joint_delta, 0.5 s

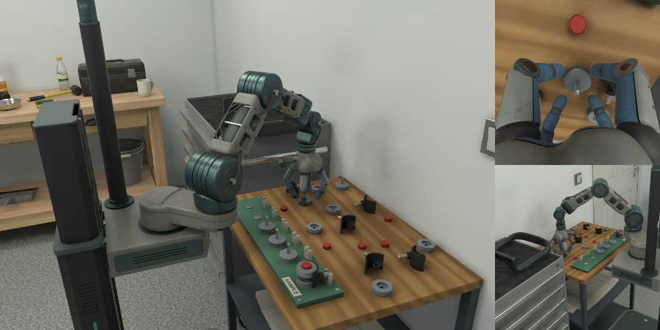R joints 43 -76 40 89 0 52 -23, 552 127 39, 0 0 -100, 56 83 0, 62, tips 0 -40 157, 40 0 158, 0 41 158, -40 0 157. Torso joints 541. Base. Camera -38 -1086 714, 28 88 -39, 95 -31 -3

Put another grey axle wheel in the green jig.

R499501523506501470499499i500500500m500500500r500500500 B500500500
